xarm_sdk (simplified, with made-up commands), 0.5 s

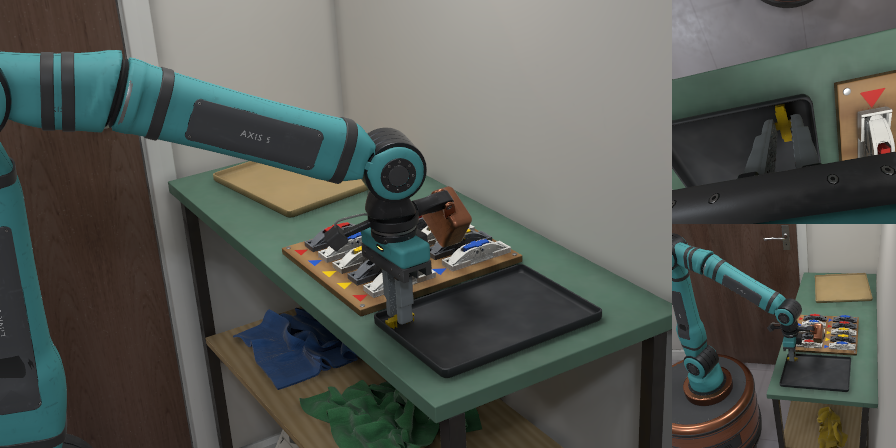R 573 -114 28, 0 0 -100, -6 100 0, 18. Camera -30 -1305 761, 36 84 -40, 90 -43 -9
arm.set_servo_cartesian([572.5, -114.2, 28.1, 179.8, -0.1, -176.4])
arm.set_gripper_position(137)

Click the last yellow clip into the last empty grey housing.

arm.set_servo_cartesian([590.0, -65.3, 88.6, 179.9, 0.0, -176.9])
arm.set_gripper_position(0)
